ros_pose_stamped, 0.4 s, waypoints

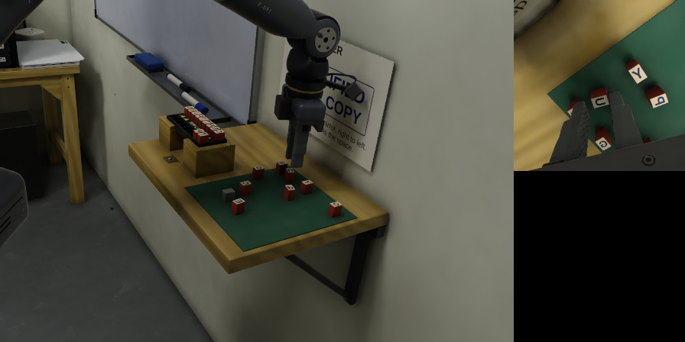R 372 -495 883, -1 1 -100, -95 -31 0, 23. Base. Camera -500 -464 1304, 88 3 -47, 9 -99 9
pose: {position: {x: 0.3716, y: -0.4951, z: 0.8827}, orientation: {x: -0.808, y: 0.589, z: 0.005, w: 0.002}}
gripper: {position: 0.0234}
base: {forward: 0.0000, left: 0.0000, turn_left: 0.000}

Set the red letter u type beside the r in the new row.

pose: {position: {x: 0.3711, y: -0.4960, z: 0.8548}, orientation: {x: -0.807, y: 0.590, z: 0.006, w: 0.002}}
base: {forward: 0.0001, left: 0.0001, turn_left: 0.000}
